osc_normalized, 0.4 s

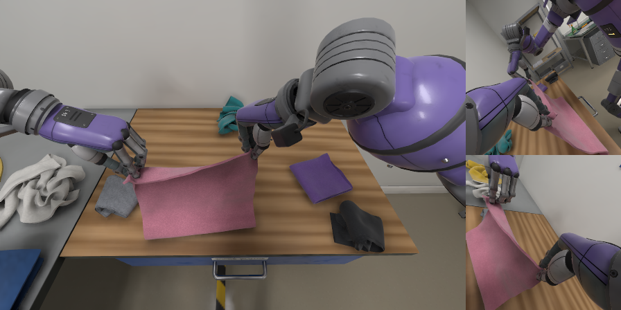R 413 -39 1019, -1 -1 -100, 78 63 -1, 0, tips 15 40 125, 21 52 126, 3 47 125, -12 47 121. L 367 187 1019, 0 -21 -98, -3 98 -21, 0, tips 17 -37 125, 21 -51 126, 4 -48 123, -12 -47 120. Base. Head 0 50. Camera 166 0 1303, 64 0 -77, 0 -100 0

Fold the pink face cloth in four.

[0.205, 0.047, -0.111, 0.020, -0.027, -0.072, 1.00, 0.000, 0.000, 0.000, 0.000, 0.000, 0.000, 0.000, 0.000, 0.000, 0.000, 0.000, 0.000, 0.211, 0.046, -0.113, 0.000, 0.000, 0.000, 1.00, 0.000, 0.000, 0.000, 0.000, 0.000, 0.000, 0.000, 0.000, 0.000, 0.000, 0.000, 0.000, 0.000, 0.000, 0.000, 0.000, 0.000]
